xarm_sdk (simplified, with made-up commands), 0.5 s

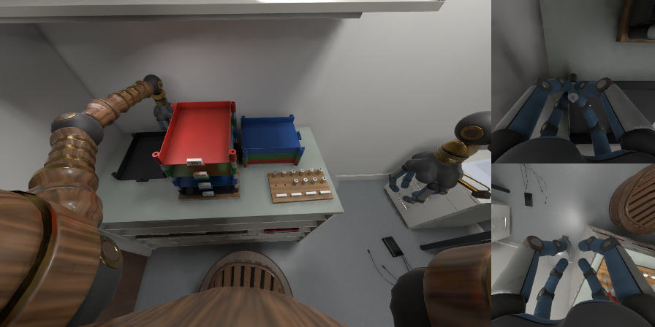R 438 -562 213, -9 -9 -99, 35 93 -12, 38, tips 0 -29 179, 28 0 179, 0 29 179, -29 0 179. L 831 512 75, 0 -1 -100, -59 -81 1, 13, tips 0 17 178, 17 1 178, 0 -16 178, -16 1 177. Base. Head 5 54. Camera 109 6 763, 59 5 -81, 9 -100 0
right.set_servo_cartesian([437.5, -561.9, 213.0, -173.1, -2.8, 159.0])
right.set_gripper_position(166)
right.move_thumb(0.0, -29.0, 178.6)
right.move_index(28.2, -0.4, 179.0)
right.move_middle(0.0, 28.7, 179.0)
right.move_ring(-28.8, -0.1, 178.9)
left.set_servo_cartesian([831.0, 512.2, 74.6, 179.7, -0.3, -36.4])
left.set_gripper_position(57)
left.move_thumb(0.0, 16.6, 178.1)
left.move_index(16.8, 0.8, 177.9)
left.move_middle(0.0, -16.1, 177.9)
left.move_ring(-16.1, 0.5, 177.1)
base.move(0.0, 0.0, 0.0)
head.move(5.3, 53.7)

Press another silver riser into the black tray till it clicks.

right.set_servo_cartesian([437.4, -562.6, 212.7, -173.1, -2.8, 159.0])
right.move_index(28.5, -0.5, 179.2)
right.move_middle(0.0, 28.7, 179.3)
right.move_ring(-28.4, 0.5, 179.2)
left.set_servo_cartesian([830.8, 511.5, 59.3, 180.2, 0.0, -36.4])
left.set_gripper_position(0)
left.move_thumb(0.0, -4.7, 163.5)
left.move_index(-14.3, -0.3, 155.5)
left.move_middle(0.0, 15.0, 155.6)
left.move_ring(13.2, -0.5, 156.5)
base.move(-0.1, -0.2, 0.0)
